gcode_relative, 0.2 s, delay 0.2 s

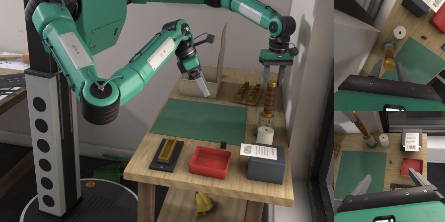R 550 -70 236, 46 19 -87, 38 -93 0, 110. L 753 135 216, -1 -1 -100, -87 -49 1, 42. Base. Camera 867 -1295 716, -31 85 -42, 93 36 4

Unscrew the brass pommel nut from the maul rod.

T2 G91 G1 X0.3 Y-0.1 Z-0.4 A0.0 B0.0 C-18.8 S47.9
